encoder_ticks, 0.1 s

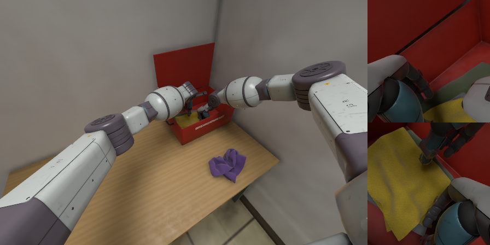R joints 93 39 -123 69 94 -32 5, 782 -316 830, -20 -16 -97, 87 43 -25, 16, tips 22 40 153, 29 76 154, 6 76 155. L joints 75 -3 -81 49 37 -64 68, 849 -201 902, -5 -8 -100, -99 -11 6, 44, tips 21 -26 153, 30 -90 154, 6 -90 155. Torso joints 563. Base. Head -12 45. Camera 114 -17 1546, 69 -15 -71, -21 -98 0
3109,2492,647,2835,3120,1679,2104,16,22,40,153,29,76,154,6,76,155,2906,2010,1129,2606,2468,1321,2826,44,21,-26,153,30,-90,154,6,-90,155,563,0,0,2048,1910,2560

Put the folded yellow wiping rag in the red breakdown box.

3110,2491,646,2834,3120,1678,2104,18,22,40,153,30,81,156,6,76,155,2911,2000,1103,2591,2462,1326,2843,44,21,-26,153,30,-89,154,6,-90,155,562,0,0,2048,1910,2560
